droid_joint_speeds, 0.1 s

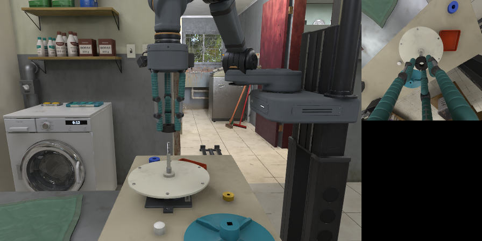R joints 3 -55 33 86 -20 71 -153, 467 312 197, 1 0 -100, 9 -100 0, 36. Torso joints 813. Camera 435 942 350, 0 -98 -22, -100 0 -1

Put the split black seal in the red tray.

[0.41, -0.35, -0.50, 0.73, 0.08, -0.26, 0.35, 1.00, -0.002]
